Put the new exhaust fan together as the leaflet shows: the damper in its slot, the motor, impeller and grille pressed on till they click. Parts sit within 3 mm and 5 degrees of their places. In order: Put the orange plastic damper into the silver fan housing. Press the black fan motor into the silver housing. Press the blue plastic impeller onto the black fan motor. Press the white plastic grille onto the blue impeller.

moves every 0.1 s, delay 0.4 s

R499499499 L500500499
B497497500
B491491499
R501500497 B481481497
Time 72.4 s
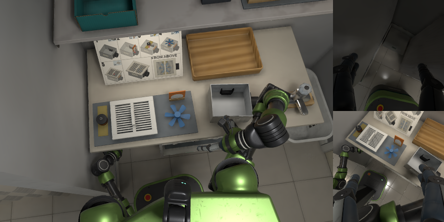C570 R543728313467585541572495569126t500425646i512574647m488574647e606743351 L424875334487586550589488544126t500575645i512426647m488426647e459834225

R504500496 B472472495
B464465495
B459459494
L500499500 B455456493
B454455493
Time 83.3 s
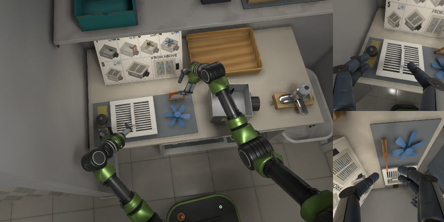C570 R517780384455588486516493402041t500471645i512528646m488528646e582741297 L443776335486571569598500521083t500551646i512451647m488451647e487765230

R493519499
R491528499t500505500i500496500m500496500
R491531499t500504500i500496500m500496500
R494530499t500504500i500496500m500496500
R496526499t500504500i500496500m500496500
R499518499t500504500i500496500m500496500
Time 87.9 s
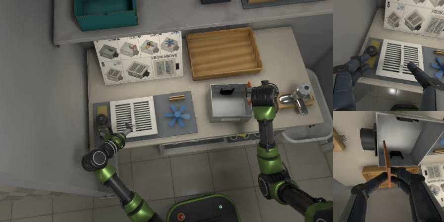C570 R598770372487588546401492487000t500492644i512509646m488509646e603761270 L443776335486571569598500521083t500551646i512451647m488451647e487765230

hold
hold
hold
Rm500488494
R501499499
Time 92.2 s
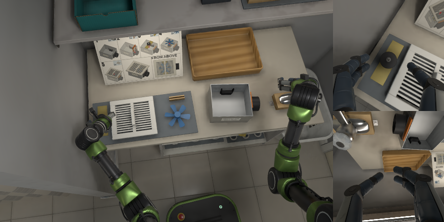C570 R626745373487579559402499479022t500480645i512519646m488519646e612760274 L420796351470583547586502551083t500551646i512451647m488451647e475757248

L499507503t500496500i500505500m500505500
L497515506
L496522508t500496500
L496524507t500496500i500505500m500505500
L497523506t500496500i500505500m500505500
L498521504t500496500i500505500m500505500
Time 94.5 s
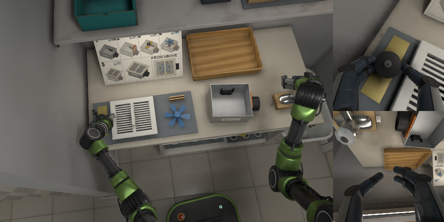C570 R627744374487579560402500479022t500480645i512519646m488519646e613760275 L419811355470583547586502551045t500530644i512469646m488468647e473755251

L561461506500501500500
L572460508500501500500
L577461508500502500500
L581466508
L583472509500502500500
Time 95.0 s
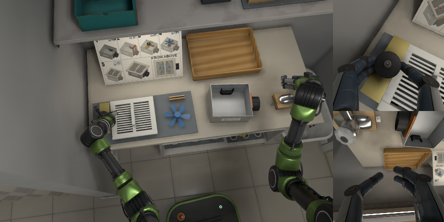C570 R627743374487579560402500479022t500480645i512519646m488519646e613760275 L428798356470583548586502550045t500530644i512469646m488468647e479758248

L585481509
L586490509501502499500
L587496509501502499500
L587499509
L588499509500502500500
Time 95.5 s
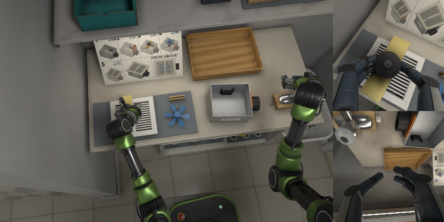C570 R627744374487579560402500479022t500480645i512519646m488519646e613760275 L460784359471583548587502549045t500530644i512469646m488468647e491761246

L588499509500502500500
L588499509500503500500
L587500509
L587500509
L587500509501502499500
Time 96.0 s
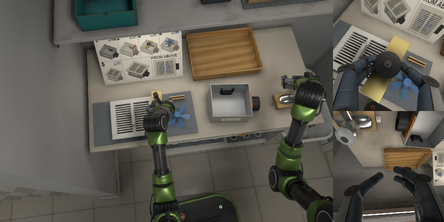C570 R627744374487579560402500479022t500480645i512519646m488519646e613760275 L496783363472583548588502547045t500530644i512469646m488468647e501762245

L587499509501502499500
L587499509
L586499509500502500500
L584499508
L576499507500502499500
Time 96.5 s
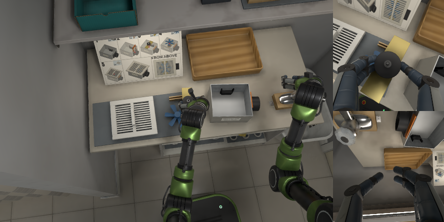C570 R627744374487579560402500479022t500480645i512519646m488519646e612760275 L533784367473583549589502545045t500530644i512469646m488468647e512759251

L565499505501502499500
L548498504
L533498502
L518498500
L508498499
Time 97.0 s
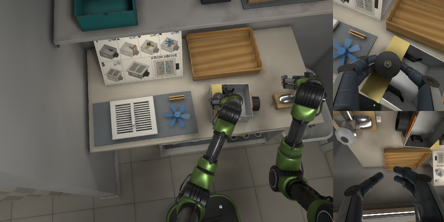C570 R627744374487579560402500479022t500480645i512519646m488519646e612760275 L567784371474583550590502543045t500530644i512469646m488468647e527751260

hold
L499497499500501500500
hold
hold
hold
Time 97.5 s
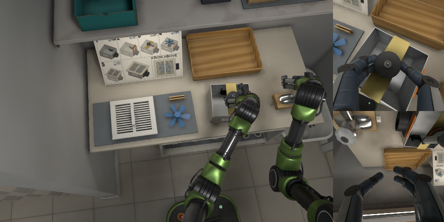C570 R627744374487579560402500479022t500480645i512519646m488519646e612760275 L579785371475583550591502542045t500530644i512469646m488468647e532748262

hold
hold
L499498498
L498498498
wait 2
L499498498t500469488m500530490
hold
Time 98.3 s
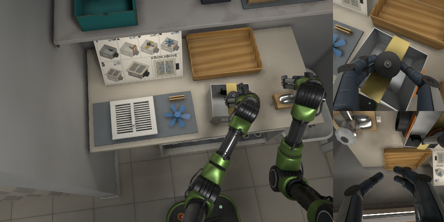C570 R627744374487579560402500479022t500480645i512519646m488519646e612760275 L579784371475583550591502541045t500530644i512469646m488468647e531748262

hold
L500504499500499500500
L500510499
L500513499500499501500
L499514499
L499517499
L499522498
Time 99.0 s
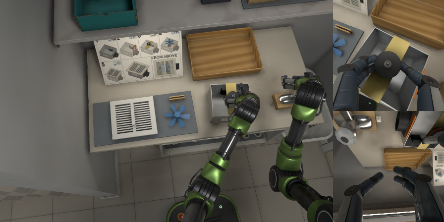C570 R627744374487579560402500479022t500480645i512519646m488519646e612760275 L578786371475583550591502542045t500530644i512469646m488468647e531748262

L499526498
L499528498
L499528498
L499527498
L500522498
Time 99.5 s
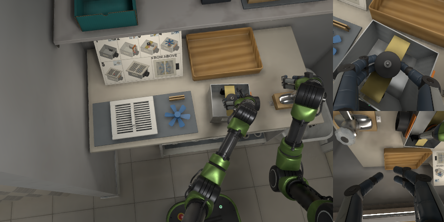C570 R627744374487579560402500479022t500480645i512519646m488519646e612760275 L578795372474583550591503542045t500530644i512469646m488468647e532748262

L500517498
L500512498
L499512498
L499514498
L499515498
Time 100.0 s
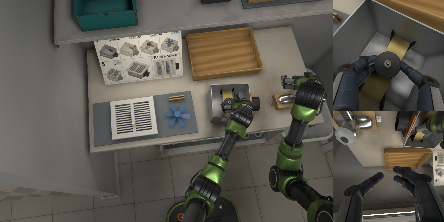C570 R627744374487579560402500479022t500480645i512519646m488519646e612760275 L578805372474582550591503542045t500530644i512469646m488468646e532748263

Lt500468487m500529491
hold
L498508497
L498502497
L498498497
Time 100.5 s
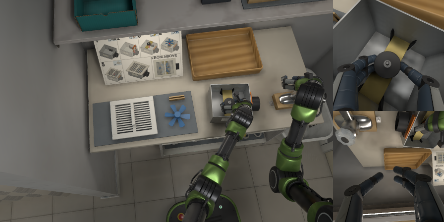C570 R627743373487579560402500479022t500480645i512519646m488519646e612760275 L579806372474582551591503542045t500529644i512468646m488467646e533747264

L498495497
L498494497
hold
hold
hold
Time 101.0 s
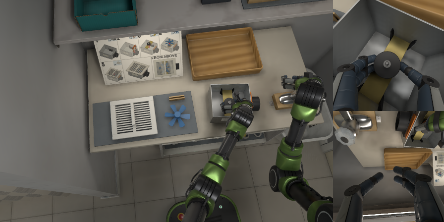C570 R627744374487579560402500479022t500480645i512519646m488519646e613760275 L579806372474583550591504542045t500529644i512468646m488467646e532748263

hold
hold
hold
L500497499500500499500t500483495i500515497m500515497
L501495498t500501500i500501500m500501500
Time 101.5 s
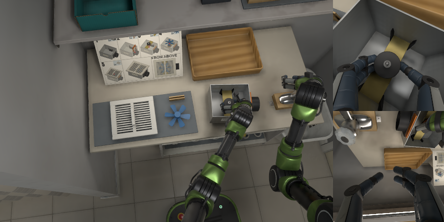C570 R627744374487579560402500479022t500480645i512519646m488519646e612760275 L578806372474583550591503542045t500529644i512468646m488467646e532748262

L502485495t500501500i500499500m500499500
L503471492t500502500i500498500m500497500
L504457488t500503500i500497500m500497500
L502449486t500507500i500496500m500495500
L490448482501502500500t500507501i500496500m500497500
L475454479502505500500
L456468477503508501500t500503501
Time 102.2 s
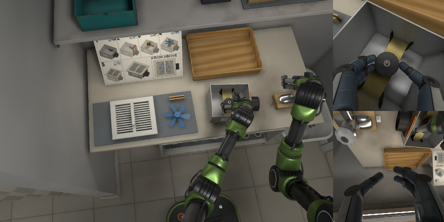C570 R627743374487579560402500479022t500480645i512519646m488519646e612760274 L579800371475583550591502542050t500532644i512465647m488464647e532749261

L444482477503509501500
L436492479502511501500
L434496481500512500500
L433498485497513500500
L434499489492514501500
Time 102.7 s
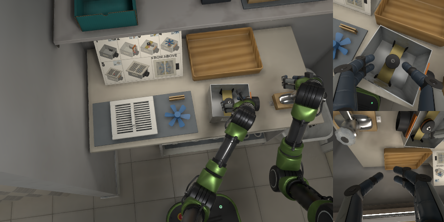C570 R627744374487579560402500479022t500480645i512519646m488519646e612760275 L571781364478581554593501537061t500539645i512461647m488461647e523756253

L437501494488514502500
L441503498484514502500
L444509500482513502500
L446516500481513502500
L450526499482512502500
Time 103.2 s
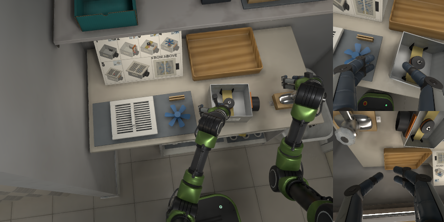C570 R627744374487579560402500479022t500480645i512519646m488519646e613760275 L544780358487583554598503519062t500540645i512461647m488461647e510761246

L455534497484510501500
L464536496488508501500
L473531496492505501500
L485520496495503501500
hold
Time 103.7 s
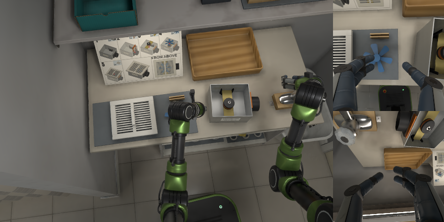C570 R627744374487579560402500479022t500480645i512519646m488519646e613760275 L522787358493594534600508499062t500540645i512461647m488461647e503757257

hold
L499500499500500500500
hold
hold
hold
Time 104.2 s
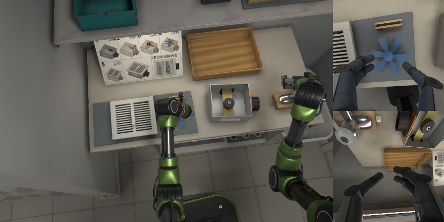C570 R627744374487579560402500479022t500480645i512519646m488519646e613760275 L514797357494597525599509492062t500540645i512461647m488461647e501756259

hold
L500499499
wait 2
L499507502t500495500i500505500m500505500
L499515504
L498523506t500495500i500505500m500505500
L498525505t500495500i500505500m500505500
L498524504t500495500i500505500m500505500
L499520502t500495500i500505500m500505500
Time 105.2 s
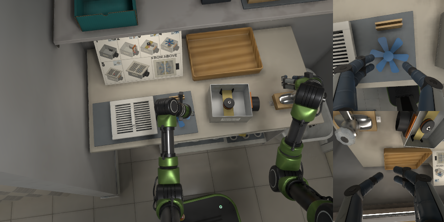C570 R627744374487579560402500479022t500480645i512519646m488519646e613760275 L514798357494597525599509492057t500537645i512463647m488463647e501756259

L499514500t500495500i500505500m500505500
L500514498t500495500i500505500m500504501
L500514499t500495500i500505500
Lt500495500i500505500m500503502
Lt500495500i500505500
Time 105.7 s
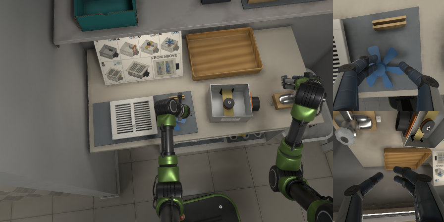C570 R627743373487579560402500479022t500480645i512519646m488519646e612760275 L513806360493597525599509492044t500530645i512470647m488469645e501755261

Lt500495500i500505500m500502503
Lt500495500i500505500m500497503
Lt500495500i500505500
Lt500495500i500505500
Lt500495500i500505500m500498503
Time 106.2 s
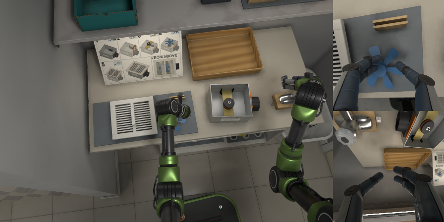C570 R627744373487579560402500479022t500480645i512519646m488519646e612760275 L513806360491596525599511492032t500523645i512478647m488469644e501754261

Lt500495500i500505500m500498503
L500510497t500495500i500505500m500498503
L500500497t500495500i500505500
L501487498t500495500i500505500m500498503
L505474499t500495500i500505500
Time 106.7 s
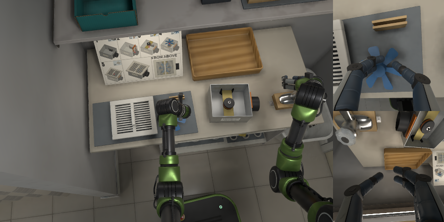C570 R627743373487579560402500479022t500480645i512519646m488519646e613760275 L513806360491596525599511492022t500515645i512485647m488467644e501754262

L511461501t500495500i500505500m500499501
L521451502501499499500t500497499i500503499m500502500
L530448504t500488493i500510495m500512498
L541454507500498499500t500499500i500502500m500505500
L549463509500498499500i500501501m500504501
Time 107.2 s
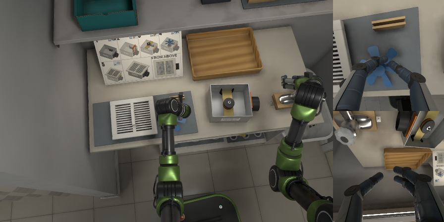C570 R627744374487579560402500479022t500480645i512519646m488519646e613760275 L514802360493597525599509492012t500508646i512492647m488465646e501755262

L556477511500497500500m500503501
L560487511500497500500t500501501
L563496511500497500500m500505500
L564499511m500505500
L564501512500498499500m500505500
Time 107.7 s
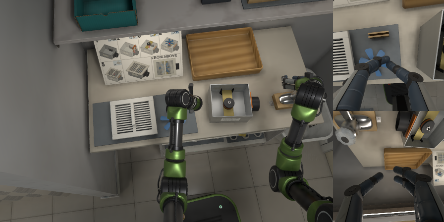C570 R627743374487579560402500479022t500480645i512519646m488519646e613760275 L529784363493597525599508494005t500505645i512495647m488471646e508751267

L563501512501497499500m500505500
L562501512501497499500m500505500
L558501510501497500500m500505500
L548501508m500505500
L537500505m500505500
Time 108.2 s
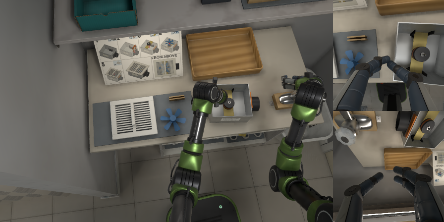C570 R627743374487579560402500479022t500480645i512519646m488519646e613760275 L555782368492597524600509498002t500505646i512495647m488478647e520744274

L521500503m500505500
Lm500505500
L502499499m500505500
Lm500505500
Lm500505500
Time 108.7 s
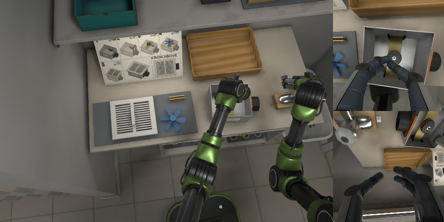C570 R627744374487579560402500479022t500480645i512519646m488519646e612760275 L576783371491597524600509501000t500505646i512495647m488485647e530735278

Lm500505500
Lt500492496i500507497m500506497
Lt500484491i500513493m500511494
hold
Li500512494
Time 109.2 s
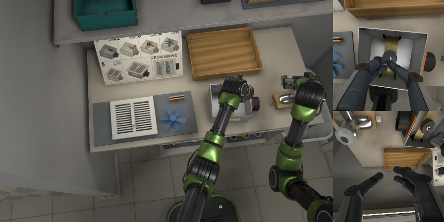C570 R627744374487579560402500479022t500480645i512519646m488519646e612760275 L578783372491597524600509501000t500505646i512495647m488492647e530735279

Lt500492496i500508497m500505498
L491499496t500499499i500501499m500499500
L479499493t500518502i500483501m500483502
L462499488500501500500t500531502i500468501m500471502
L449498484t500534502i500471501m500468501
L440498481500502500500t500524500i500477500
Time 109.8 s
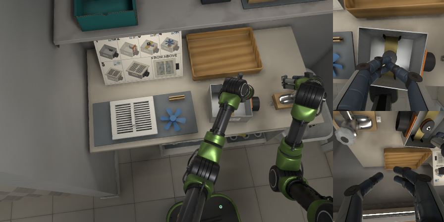C570 R627744374487579560402500479022t500480645i512519646m488519646e612760275 L578783372491597524600509501000t500502644i512497646m488496645e530736278

L436498479500502500500
L435498479500503500500m500496500
L435498479m500499500
L435498479499503500500
L435499479
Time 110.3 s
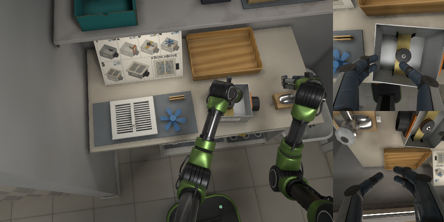C570 R627744374487579560402500479022t500480645i512519646m488519646e612760275 L560783367492597525600508500057t500538646i512465647m488463647e520746271

L436503480499502500500
L437510480500502501500
L442521481500503501500
L448531483
L458534487500502500500
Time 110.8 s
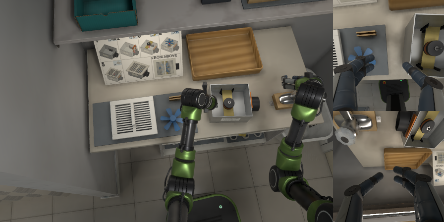C570 R627744374487579560402500479022t500480645i512519646m488519646e613760275 L534782359493597525600508496063t500540645i512461647m488461647e507753263

L468532490
L480522493500501500500
L490512496
hold
L499501498
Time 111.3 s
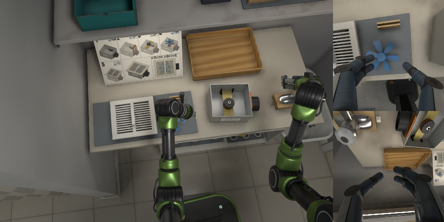C570 R627744374487579560402500479022t500480645i512519646m488519646e613760275 L512792353494597525599508493063t500540645i512461647m488461647e500758256

hold
hold
L499507501500501500500t500498500i500502500m500502500
L499515504t500495500i500505500m500505500
L498522506
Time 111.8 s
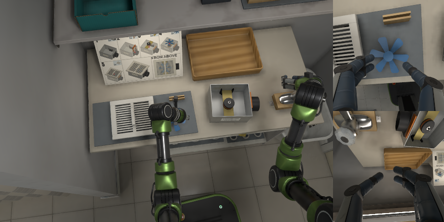C570 R627744374487579560402500479022t500480645i512519646m488519646e613760275 L508797352494597525599508492063t500540645i512461647m488461647e499758254

L498525506500501500500t500495500i500505500m500505500
L498524504t500495500i500505500m500505500
L499520502t500495500i500505500m500505500
L500514500t500495500i500506500m500505500
L500508500t500495500i500506500m500506500
L500504499t500495500i500506500m500506500
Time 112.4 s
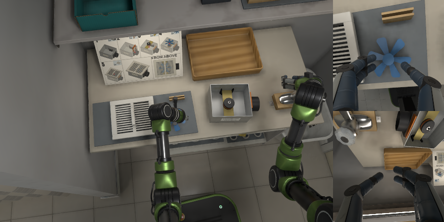C570 R627744374487579560402500479022t500480645i512519646m488519646e613760275 L507804354494597525599508491052t500535645i512466647m488466647e499758256

Lt500495500i500506500m500506500
Lt500495500i500506500m500506500
Lt500495500i500506500m500506500
Lt500495500i500506500m500506500
Lt500495500i500503500m500506500
